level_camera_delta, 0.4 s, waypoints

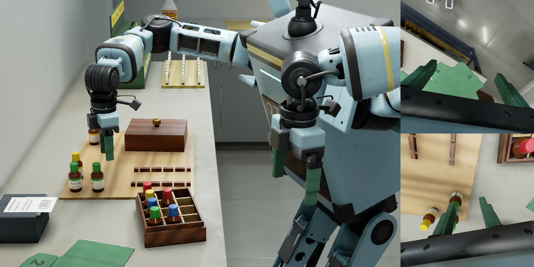R -252 624 1445, 0 100 0, 39 0 -92, 45. L 172 478 960, 0 100 0, 36 0 -93, 110. Base. Camera 761, 0 37 93, 100 0 0

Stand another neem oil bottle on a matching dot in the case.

R464517527500500500500 L500500500 B500500500
